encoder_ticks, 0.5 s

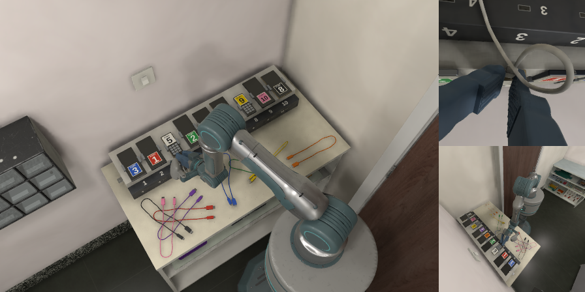R joints -19 63 117 6 -57 19, 634 181 917, 83 18 -53, -3 96 28, 10. Torso joints 346. Base. Camera -120 429 2403, 42 -24 -88, -55 -83 -3
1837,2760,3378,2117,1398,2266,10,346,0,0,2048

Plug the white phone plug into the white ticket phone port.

1842,2766,3360,2115,1399,2263,1,346,0,0,2048
